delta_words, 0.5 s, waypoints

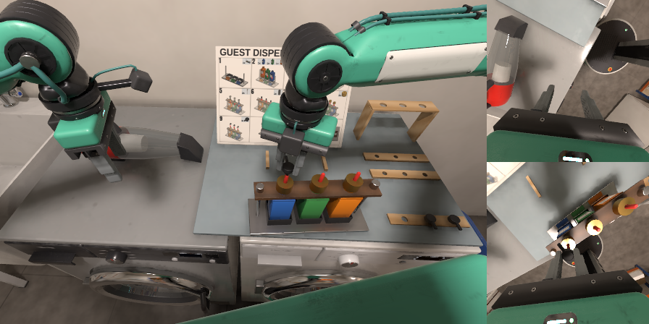R 89 344 285, 0 100 0, 92 0 -40, 22. L -233 317 271, 0 100 0, 22 0 -97, 54. Base. Camera 569, 0 76 65, 100 0 0

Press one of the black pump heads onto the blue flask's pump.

R right 1 down 4 near 2 tipaway 0 close 10 L right 0 B500500500
